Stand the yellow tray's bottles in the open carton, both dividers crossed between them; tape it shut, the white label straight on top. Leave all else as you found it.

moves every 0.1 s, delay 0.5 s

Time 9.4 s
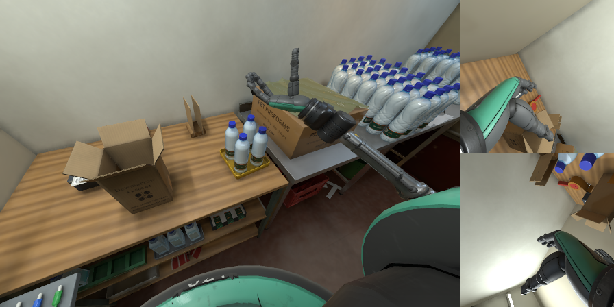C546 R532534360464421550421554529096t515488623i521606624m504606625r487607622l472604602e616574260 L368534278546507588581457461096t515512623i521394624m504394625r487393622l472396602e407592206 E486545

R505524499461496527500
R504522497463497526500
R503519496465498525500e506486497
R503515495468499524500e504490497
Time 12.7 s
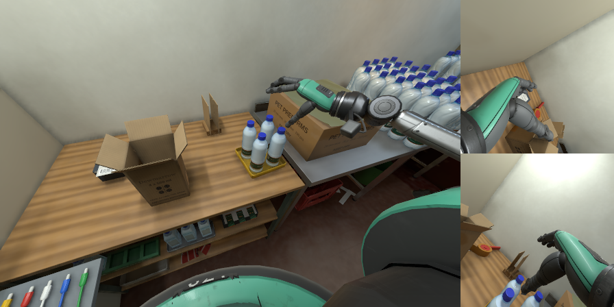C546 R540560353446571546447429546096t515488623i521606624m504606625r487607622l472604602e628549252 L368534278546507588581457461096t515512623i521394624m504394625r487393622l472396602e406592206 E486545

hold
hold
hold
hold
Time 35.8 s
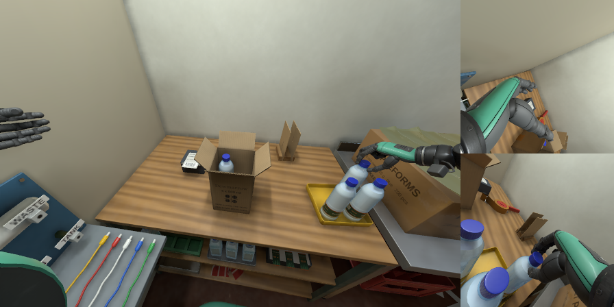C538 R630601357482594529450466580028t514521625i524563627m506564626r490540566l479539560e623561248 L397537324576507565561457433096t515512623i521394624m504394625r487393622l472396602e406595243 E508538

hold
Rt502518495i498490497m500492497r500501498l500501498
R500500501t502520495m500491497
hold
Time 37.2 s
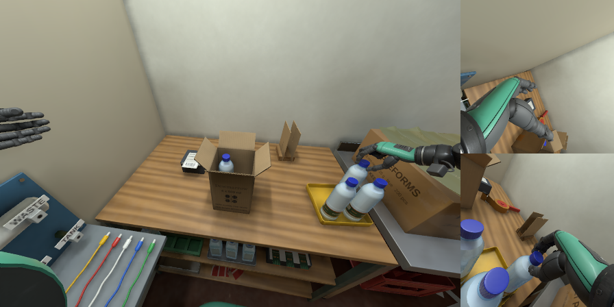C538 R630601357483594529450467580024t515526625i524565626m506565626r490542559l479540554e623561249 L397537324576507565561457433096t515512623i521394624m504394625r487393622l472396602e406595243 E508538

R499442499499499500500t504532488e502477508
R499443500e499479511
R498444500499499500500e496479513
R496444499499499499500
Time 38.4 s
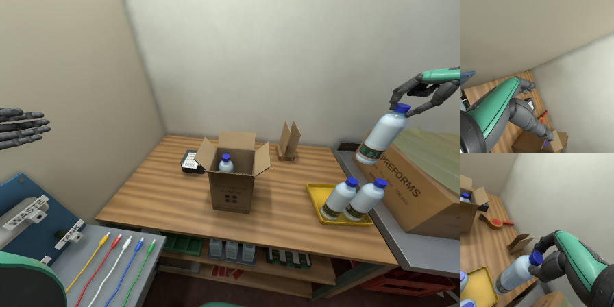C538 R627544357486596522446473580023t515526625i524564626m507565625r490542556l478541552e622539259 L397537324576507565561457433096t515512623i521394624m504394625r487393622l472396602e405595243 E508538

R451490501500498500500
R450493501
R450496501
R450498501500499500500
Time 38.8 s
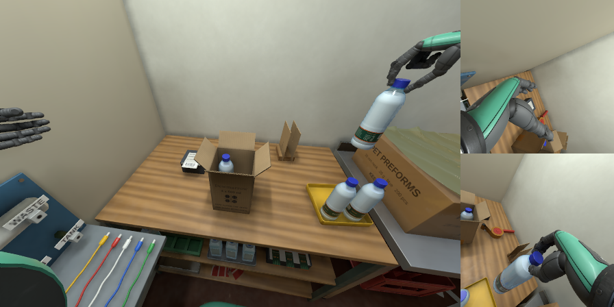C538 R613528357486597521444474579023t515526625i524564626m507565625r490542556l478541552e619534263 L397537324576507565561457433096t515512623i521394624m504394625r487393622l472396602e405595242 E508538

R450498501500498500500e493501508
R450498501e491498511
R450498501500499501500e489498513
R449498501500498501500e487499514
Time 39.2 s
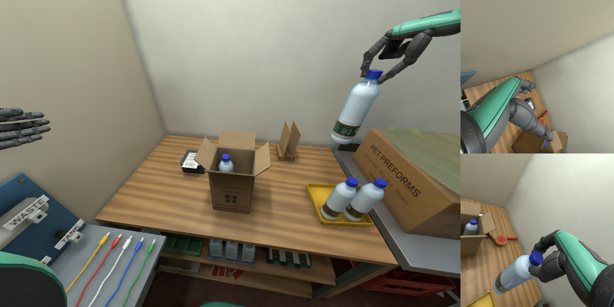C538 R592524358486597521443475578023t515526625i524564626m507565625r489542556l478541552e618534264 L397537324576507565561457433096t515512623i521394624m504394625r487393622l472396602e405595243 E508538

R450498501e486498514
R450499501500499500500e483496517
R450497501500499500500e482495516
R451499501500499500500e481494516
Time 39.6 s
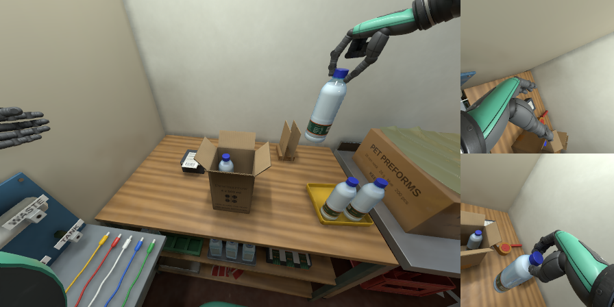C539 R574524358486597521442475577023t515526625i524564626m507565625r490542556l478541552e615534268 L397536324576507565561457433096t515512623i521394624m504394625r487393622l472396602e405595243 E508538

R454498501501499500500
R458502501500499500500
R464504500
R468506500
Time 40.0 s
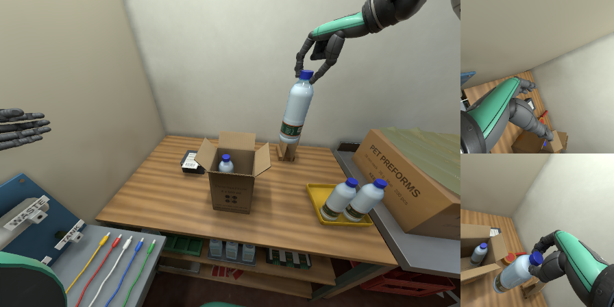C538 R550524359485597520440475576023t515526625i524564626m507565625r490542556l478541552e609533275 L397537324576507565561457433096t515512623i521394624m504394625r487393622l472396602e406595242 E508538

R471507500
R474508500
R484504500
hold
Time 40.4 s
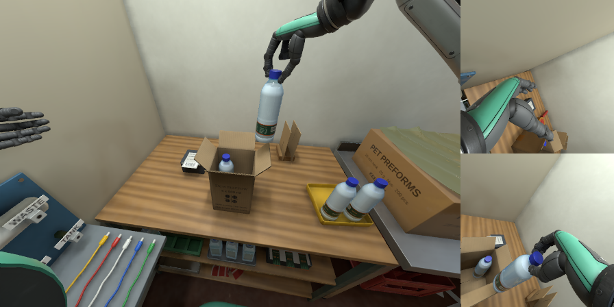C539 R530525360485597520439475575023t515526625i524564626m507565625r489542556l478541552e601531281 L397537324576507565561457433096t515512623i521394624m504394625r487393622l472396602e406595242 E508538

R500498499
hold
hold
hold
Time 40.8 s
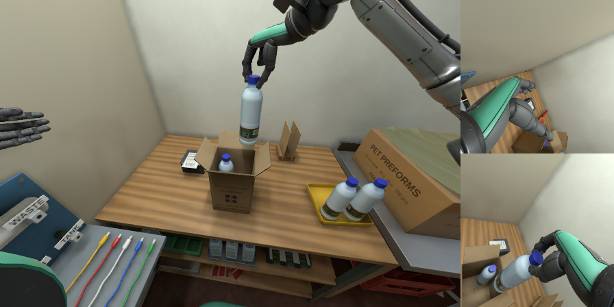C539 R517528360485597520439475575023t515526625i524564626m507565625r490542556l478541552e594532285 L397537324576507565561457433096t515512623i521394624m504394625r487393622l472396602e405595242 E508538

R500498498
hold
R501497498
hold
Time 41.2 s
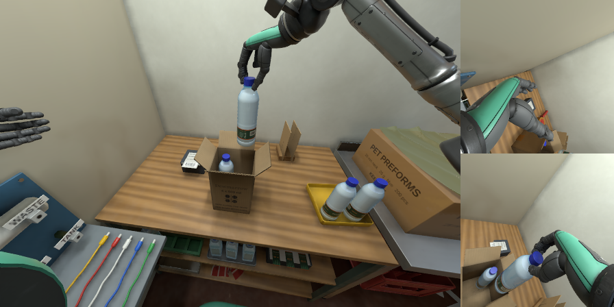C539 R516529360484597520439475575023t515526625i524564626m507564625r489542556l478541552e594532286 L397537324576507565561457433096t515512623i521394624m504394625r487393622l472396602e405595242 E508538

Rt504533487i498485495m499486494r500501499l500501499
hold
R500504499501500500500
R501515500502500499500
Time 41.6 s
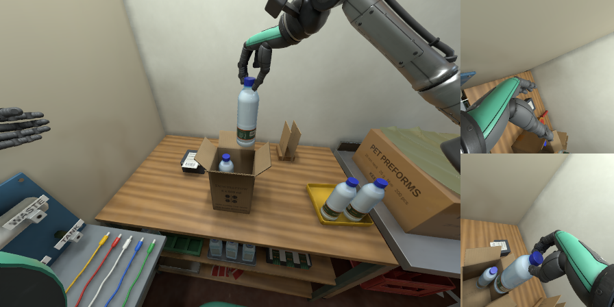C539 R516529360484597520439475575023t515526625i524564626m507564625r490542556l478541552e594532285 L397537324576507565561457433096t515512623i521394624m504394625r487393622l472396602e406595242 E508538

R502523500
R502525500
R501525500501500500500
R500526500e508510495
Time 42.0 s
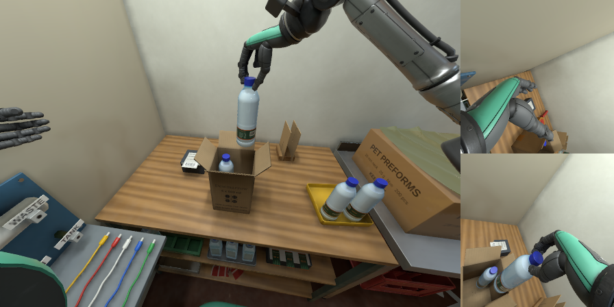C539 R516529360484597520439475575023t515526624i524564626m506564625r490543556l478542551e594532285 L397537324576507565561457433096t515512623i521394624m504394625r487393622l472396602e405595242 E508538

R500526499e507511495
R500527499e505513496
R500532499e505516495
R500540500500500499500e505519494
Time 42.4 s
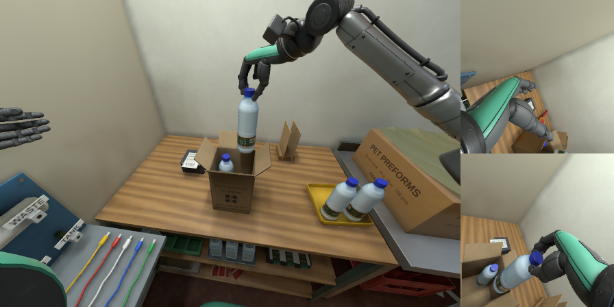C539 R517536360485597521439474575023t515526624i524564626m506564625r490543556l478542551e597537284 L397537324576507565561457433096t515512623i521394624m504394625r487393622l472396602e406595242 E508538

R500545499e505520493
R500547499501500499500e505521492
R500545499e504521492
R500545500e503519492
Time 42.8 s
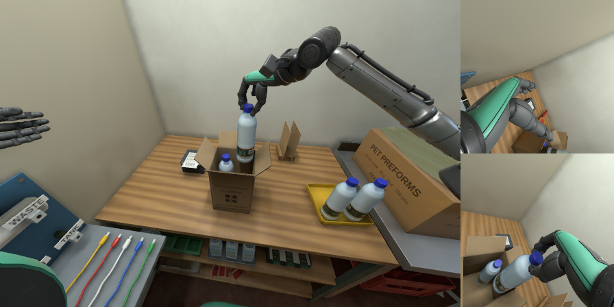C539 R517548360485596522439474574023t515526624i524564626m506564625r490543556l478542551e599542282 L397536324576507565561457433096t515512623i521394624m504394625r487393622l472396602e405595243 E508538

R500545500501500500500
R500545500
R500540499501500499500
R500529499
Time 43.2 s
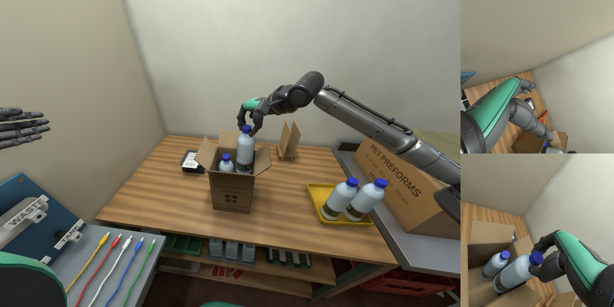C539 R517569360486596522438474574023t515526624i524564626m506564625r490543556l478542551e601551279 L397536324576507565561457433096t515512623i521394624m504394625r487393622l472396602e405595242 E508538

R500519499
R500514499
R500509499
hold
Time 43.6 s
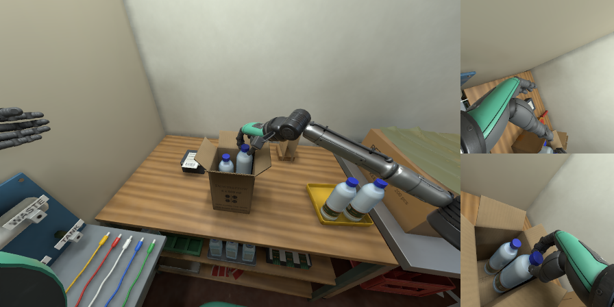C539 R516589360486596523438473574023t515526624i524564626m506564625r490543556l478542551e602559276 L397537324576507565561457433096t515512623i521394624m504394625r487393622l472396602e406595242 E508538

R501501499
hold
hold
R500502500t501517495i499492498m500493497
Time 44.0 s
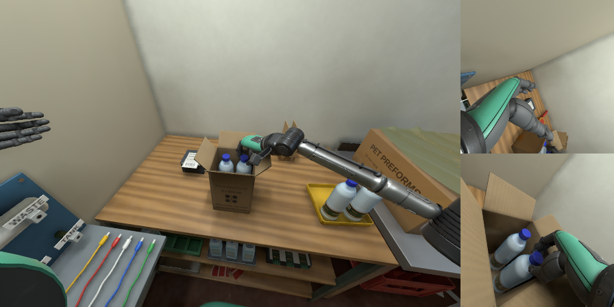C539 R516600360487596524438473574023t515526624i524564626m506564625r490543556l478542551e601564275 L397537324576507565561457433096t515512623i521394624m504394625r487393622l472396602e406595242 E508538

Rt500499500i500499500m500499500
Ri500501500m500501500
Rt500499500i500502500m500501500
Rt500499500i500502500m500502500
Rt500497500i500502500m500503500
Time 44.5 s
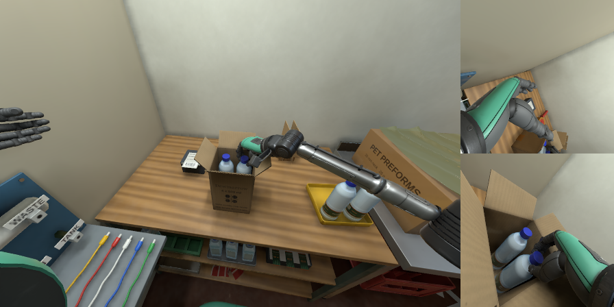C538 R517600360487596524438473574023t515527624i524564626m506565625r490543556l478542551e601564275 L397537324576507565561457433096t515512623i521394624m504394625r487393622l472396602e406595243 E508538

R500501500t500493500i499507500m500508500r500499504l501498502
Rm500508500l500499502
Rt500493500i499504500m500508500r500498507l500499504
Rm500508500r500500504l500499503
Rr500501504l501498505
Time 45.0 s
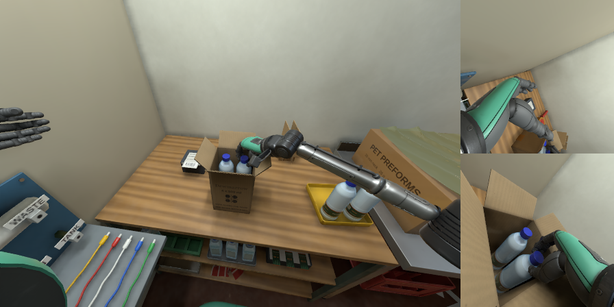C538 R516600360487596524438473574027t515525624i525567626m506567626r490543556l478542551e601564275 L397537324576507565561457433096t515512623i521394624m504394625r487393622l472396602e406595243 E508538

Ri500500499m500507500r500500502l501499504
Rr500500502l501499503
Rm500506501
Rt499496500r500499501l500500501
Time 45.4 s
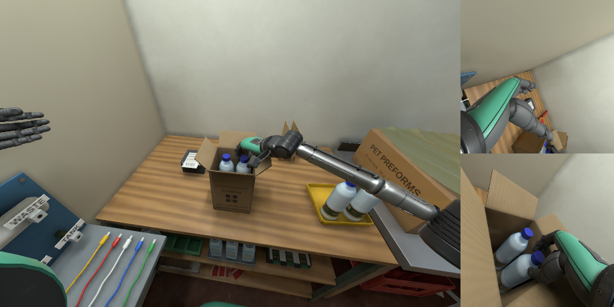C538 R516601360487596524438473574036t516521624i523573626m506571625r490541561l478541554e601565275 L397537324576507565561457433096t515512623i521394624m504394625r487393622l472396602e406595243 E508538

R502499502r500499501
R502497502t498495500
R502494501t499497500m500502501r500499501
R501493501t499504499i500499500m499499500
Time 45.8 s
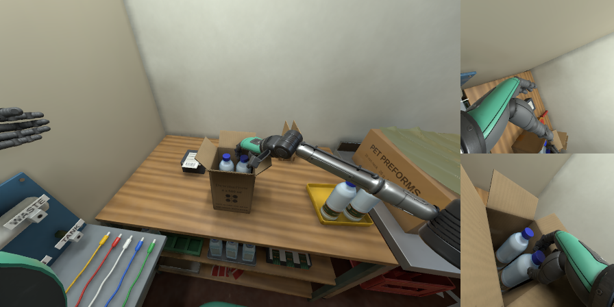C538 R516601360487596524438474574037t516521624i523573625m507574624r490542564l478539558e601565275 L397537324576507565561457433096t515512623i521394624m504394625r487393622l472396602e406595243 E508538

R501495501t500511499i500497500m499495499r500500498l501500498
R501497501t501517497i500494499m499493498r500500497
Rt500497500i500501500m500499500r500500501l501500501
Rt499492501m500501501r500500502l500500502
Rt499490501m500502501
Rt500496501
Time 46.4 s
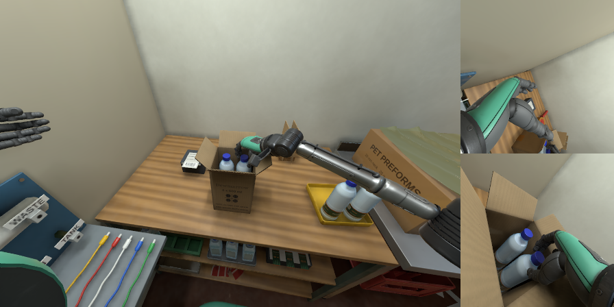C538 R516599360487596524438474574039t515520624i523573625m507575625r490540566l478539559e601564275 L397537324576507565561457433096t515512623i521394624m504394625r487393622l472396602e406595243 E508538

R500493500
R500479500t500501500
R500466500
R500460499e503481506
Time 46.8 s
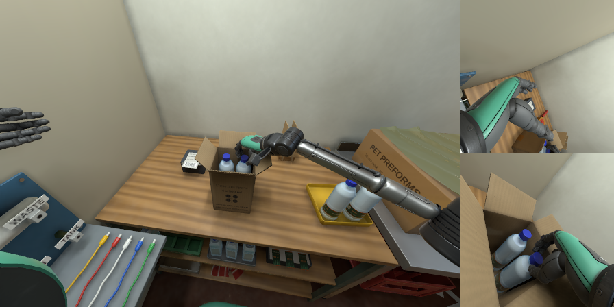C538 R516599360487596524438473574032t515524624i523572625m507571625r490540566l479539559e601564275 L397537324576507565561457433096t515512623i521394624m504394625r487393622l472396602e406595243 E508538

R500455499e502478507
R502451499500501500500
R507451496500503500500
R521460490500509501500
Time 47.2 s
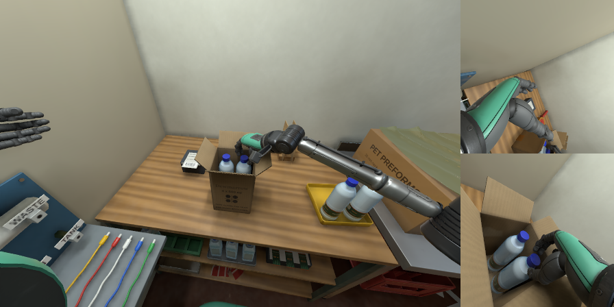C538 R516595361487596524438473574038t515520624i523573625m506573625r490540566l479539560e601563275 L397537324576507565561457433096t515512623i521394624m504394625r487393622l472396602e406595243 E508538

R534473486501514501500m500499500
R541486484501517501500
R543495483501518500500
R543500483501519500500e525496473
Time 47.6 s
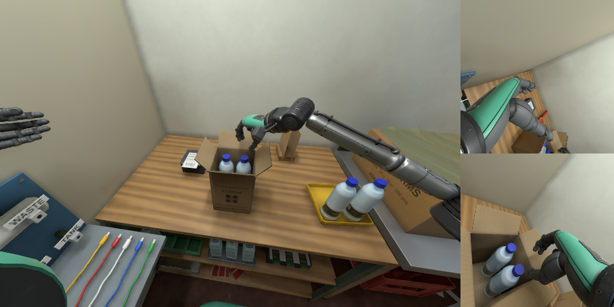C538 R517576360487596524438473574037t515521624i523573625m506573625r490540566l479539560e602554278 L397537324576507565561457433096t515512623i521394624m504394625r487393622l472396602e406595243 E508538

R543501483501519501500
R543501483500519501500
R543501483500519500500
R542501483500518500500
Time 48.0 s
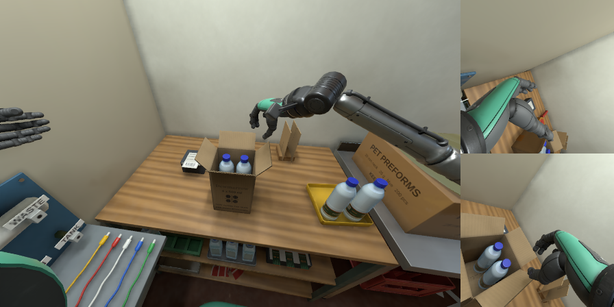C538 R529564356491596528453471583037t515521624i523573625m506573625r490540566l479539560e610550272 L397537324576507565561457433096t515512623i521394624m504394625r487393622l472396602e406595243 E508538

R542501484501518500500
R543500484501519500500
R543501483500519500500
R542500483500518501500
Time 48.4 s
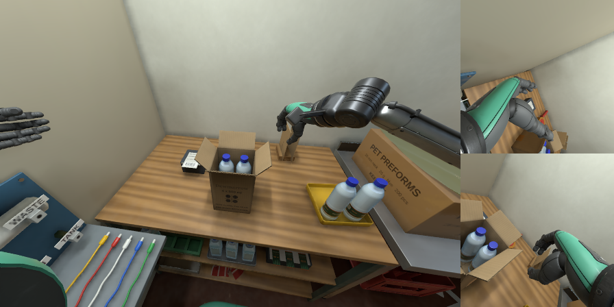C538 R548564349497595531478469593037t515521624i523573625m506572625r490540566l479539560e620549261 L397536324576507565561457433096t515512623i521394624m504394625r487393622l472396602e405595243 E508538

R542500484501518501500
R543500484501518500500
R543500484501519500500
R542501484500519500500
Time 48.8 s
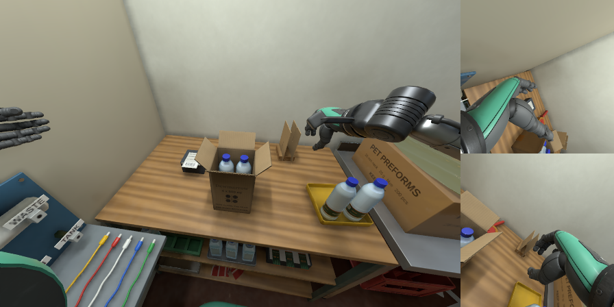C538 R566564342505595532504468595037t515521624i523573625m506572625r490540566l479539560e626547249 L397536324576507565561457433096t515512623i521394624m504394625r487393622l472396602e405595243 E508538

R542500484500519501500
R543500484501518501500
R543504485501518500500
R544511487501518500500
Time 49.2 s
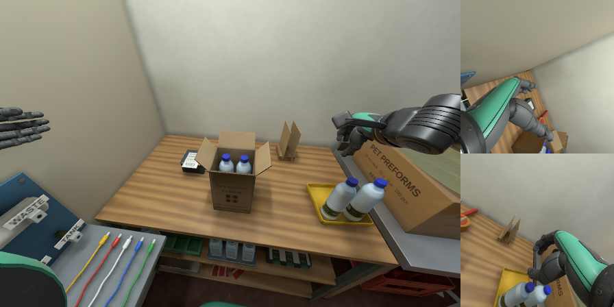C538 R584564335513594531529467590037t515521624i523573625m506572625r490540566l479539560e630544237 L397536324576507565561457433096t515512623i521394624m504394625r487393622l472396602e405595243 E508538

R541520491500516500500
R534533499500511500500
R525543506500506500500
R519548510
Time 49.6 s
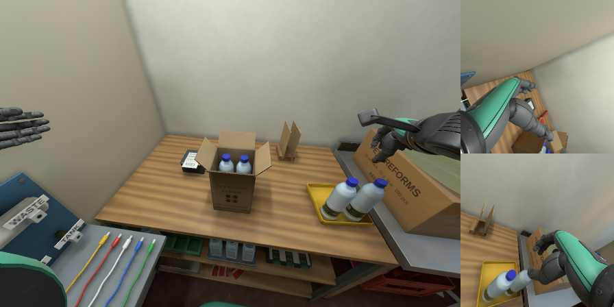C538 R603564328519594528553466578037t515521624i523573625m506572625r490540566l479539560e632540227 L397536324576507565561457433096t515512623i521394624m504394625r487393622l472396602e405595243 E508538

R513542510
R505523506
R501506502
hold
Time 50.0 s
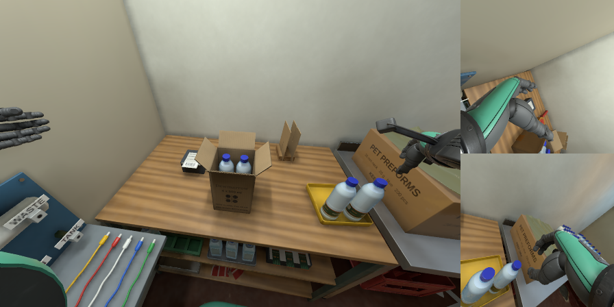C538 R618570324524594524568466565037t515521624i523573625m506572625r490540566l479539560e632538222 L397536324576507565561457433096t515512623i521394624m504394625r487393622l472396602e405595243 E508538

hold
R498510505500499500500t500495500i500504500m500505500
R498520510500498499500
R501524510t500496500e499507510
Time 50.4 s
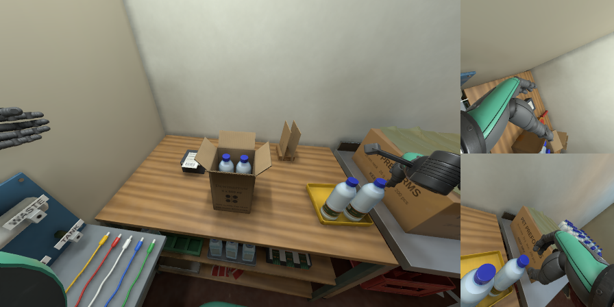C539 R626589328525594523570466563037t515521624i523573625m506572625r490540566l479539560e632542223 L397536324576507565561457433096t515512623i521394624m504394625r487393622l472396602e405595243 E508538

R504521507
R505516505
R503513502
R502506501
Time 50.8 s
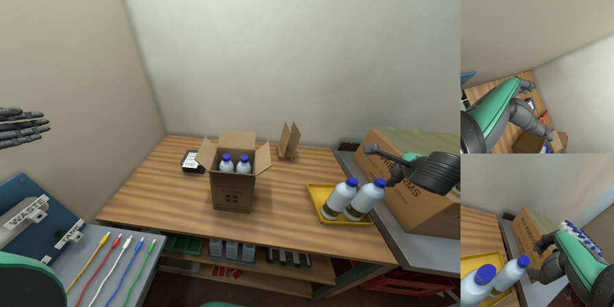C538 R626589328525594523570466563037t515521624i523573625m506573625r490540566l479539560e632543224 L397536324576507565561457433096t515512623i521394624m504394625r487393622l472396602e406595243 E508538

hold
hold
hold
Rt500507500i500495500m500494500
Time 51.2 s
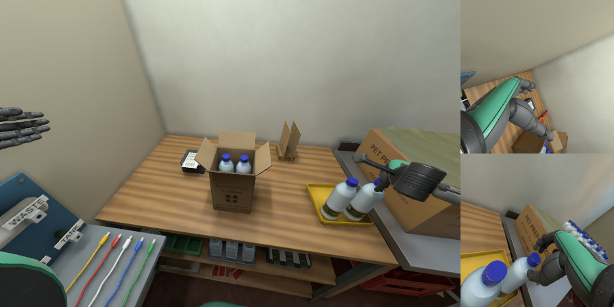C539 R627599332525594523569466564045t515516624i523577625m506577625r490540566l479539560e632545227 L397536324576507565561457433096t515512623i521394624m504394625r487393622l472396602e405595243 E508538

R500500500t500512500i500490500m500488500
Rt500513500i500489500m500488500
Rt500504500i500489500m500487499
Rt500500499i500496500m500499499
Rt501513497i499497499m500495498r500500499l500500499
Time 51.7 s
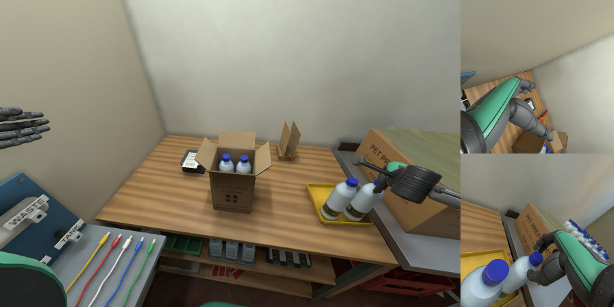C538 R627601332525594524569465564045t515517624i523577625m506577625r490540566l479539560e632546228 L397536324576507565561457433096t515512623i521394624m504394625r487393622l472396602e405595243 E508538

Rt503527492i499494497m499492496r500500497l501500497
Rt504533488i498488496m499486494
Rt504530489i498487496r500500497
Rt503530489i498485495m500484493r500500497l501500498
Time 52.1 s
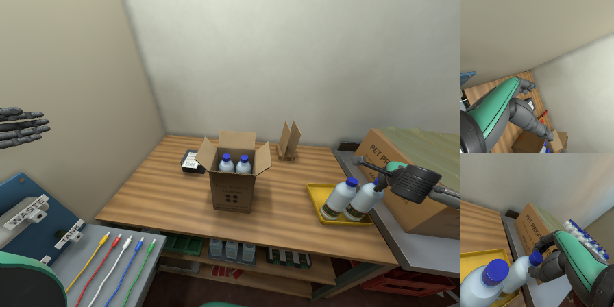C538 R627601333525594524569465564028t514523625i524566626m506566626r490540566l479539560e632546228 L397536324576507565561457433096t515512623i521394624m504394625r487393622l472396602e405595243 E508538

Rl501500498
Rt503529489r500500497l500500498
Rr500500497l500500498
hold
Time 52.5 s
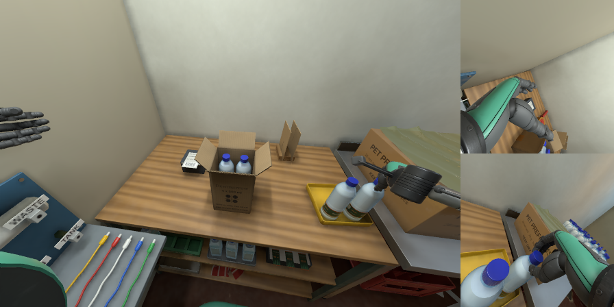C538 R627601332525594523569466564024t515527624i524567625m506567625r490540564l479539557e632546228 L397536324576507565561457433096t515512623i521394624m504394625r487393622l472396602e405595243 E508538

Rr500501497l500501498
R500499501
hold
Rr500501499l500501499
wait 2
R500489500499500501500r499501499l500501499
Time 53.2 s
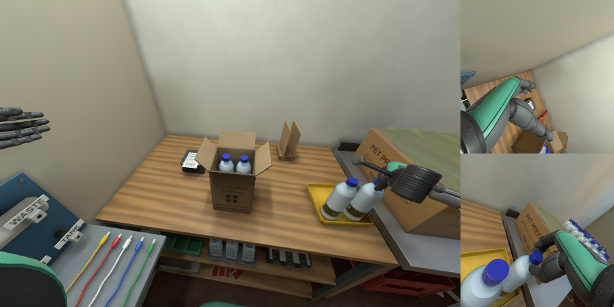C538 R627601333525594523569466564024t515527624i524567625m506566625r490540558l479540553e632546228 L397536324576507565561457433096t515512623i521394624m504394625r487393622l472396602e405595243 E508538

R501478501498500502500
R501462501499497502500
R499451499499493502500
R499443498499490501500
R499441498499489500500
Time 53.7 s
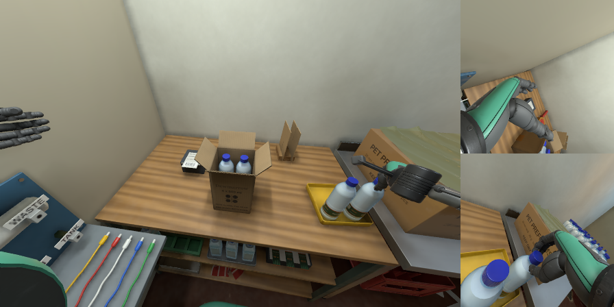C538 R627601333525594523569466564024t515527624i524567625m507566625r490541557l478541552e631546228 L397536324576507565561457433096t515512623i521394624m504394625r487393622l472396602e405595243 E508538

R499441499499488500500
R499441499499487501500
R498442500500487501500
R496442500500487501500
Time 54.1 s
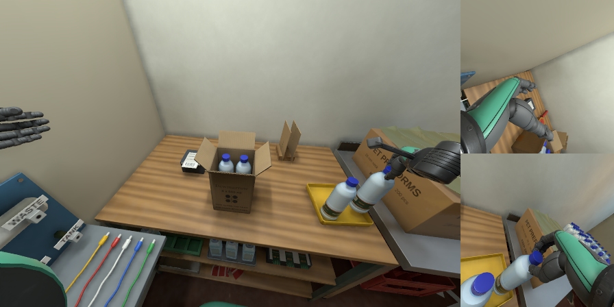C539 R627585333520596522565470570024t515527624i524566625m507565625r490542556l478542551e632542225 L397536324576507565561457433096t515512623i521394624m504394625r487393622l472396602e405595242 E508538

R491444500499486500500
R485446500499484500500
R476451501499482500500
R469457503500482501500e499497523
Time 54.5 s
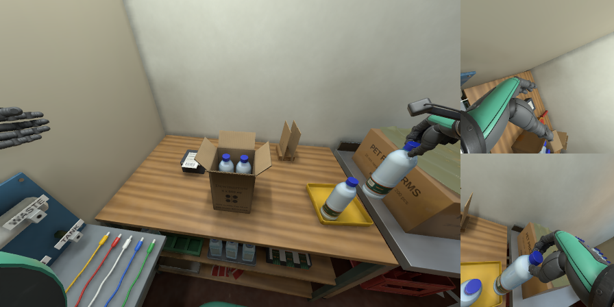C539 R627564333517596523554472579024t515527624i524566625m507565625r490542556l478542551e632537221 L397536324576507565561457433096t515512623i521394624m504394625r487393622l472396602e405595243 E508538

R461465504500481501500e498496525
R455473505500481500500e497496526
R451483505500482500500
R450489505500483500500
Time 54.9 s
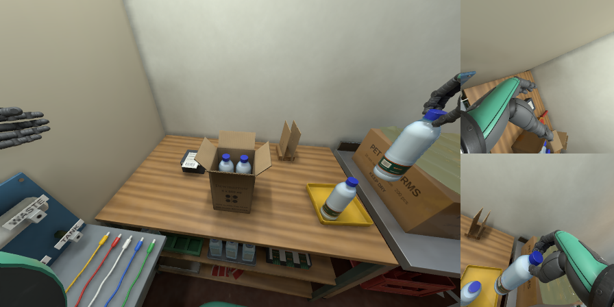C539 R622538333510596525534473590024t515527624i524566625m506565625r490542556l478542551e632536224 L397536324576507565561457433096t515512623i521394624m504394625r487393622l472396602e405595243 E508538

R449494505500484500500
R449496505500485500500m499486494r500501500
R449497505500485501500
R449498505500485501500
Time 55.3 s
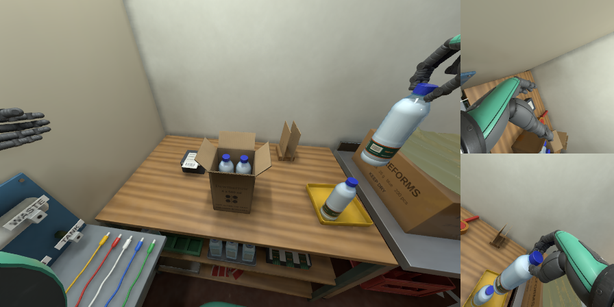C538 R605526335503596526508474596024t515527624i524566625m506565625r490542556l478542551e631535234 L397537324576507565561457433096t515512623i521394624m504394625r487393622l472396602e406595243 E508538

R449499505500484500500e489498525
R449499505500484500500
R449498505500485500500
R449498506500485501500
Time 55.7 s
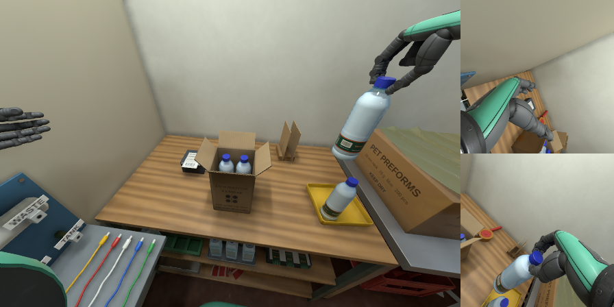C539 R583524337497597526485474595023t515527624i524566624m506565625r490542556l478542551e628535245 L397537324576507565561457433096t515512623i521394624m504394625r487393622l472396602e405595243 E508538

R449498506500485501500
R449498505501485500500
R449498505501485500500
R449498505500485500500e476496525
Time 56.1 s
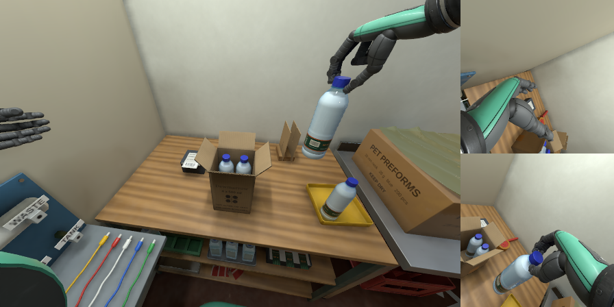C538 R561524339491597524464474590023t515527624i524566624m506565625r490543556l478542551e623535257 L397537324576507565561457433096t515512623i521394624m504394625r487393622l472396602e406595243 E508538

R449498505500485500500t502530488m500487495
R450498505500485501500
R453498505500487501500
R457502505500489500500
